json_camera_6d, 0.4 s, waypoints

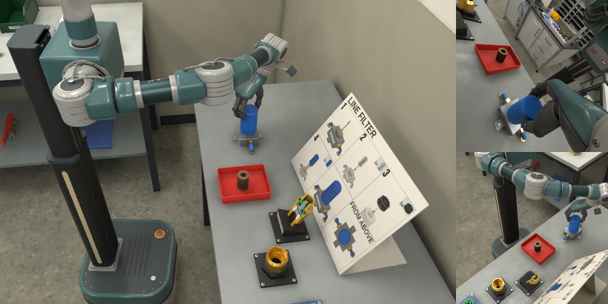R 70 -133 1345, -1 71 71, -77 44 -45, 48, tips 15 16 124, 24 79 125, 7 78 125, -10 43 56, -22 42 51. Base. Camera 968, 1 -71 -70
{"arm": {"position": [0.070, -0.133, 1.345], "rotation": [0.633, 0.551, -0.543, -0.774, 0.441, -0.454], "gripper": 0.048, "thumb": [0.015, 0.016, 0.124], "index": [0.024, 0.079, 0.125], "middle": [0.007, 0.078, 0.125], "ring": [-0.010, 0.043, 0.056], "little": [-0.022, 0.042, 0.051]}, "base": [0.000, 0.000, 0.000]}

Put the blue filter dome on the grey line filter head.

{"arm": {"position": [0.072, -0.132, 1.346], "rotation": [-0.304, 0.672, -0.676, -0.953, -0.222, 0.207], "gripper": 0.034, "thumb": [0.019, 0.058, 0.110], "index": [0.021, 0.055, 0.120], "middle": [0.006, 0.057, 0.118], "ring": [-0.010, 0.043, 0.056], "little": [-0.021, 0.040, 0.052]}, "base": [0.000, 0.000, 0.000]}
